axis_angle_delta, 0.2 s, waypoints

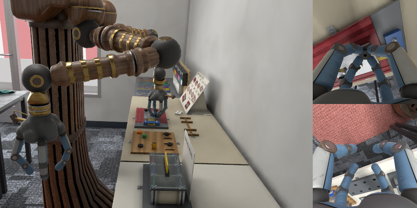R 48 -720 199, 0 0 -100, 94 34 0, 60, tips 0 -40 179, 40 0 179, 0 40 179, -40 0 179. L 440 228 59, -1 1 -100, 33 -94 -1, 23, tips 0 22 178, 20 0 178, 0 -21 178, -22 1 178. Base. Camera 349 -1459 644, 5 96 -29, 100 -3 5

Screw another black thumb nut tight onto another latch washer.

right position: 0.0 0.0 0.0; gripper: 6.1; thumb: 0.0 0.0 0.0; index: 0.0 0.0 0.1; middle: 0.0 0.0 0.1; ring: 0.0 0.0 0.1
left position: -0.1 0.0 0.0; rotation: -0.02 0.00 -1.00 27.5; gripper: 0.9; thumb: 0.0 -1.1 -0.6; index: -2.0 -0.1 -1.2; middle: -0.1 1.9 -1.0; ring: 1.8 0.1 -1.0
base: 0.0 0.0 0.0
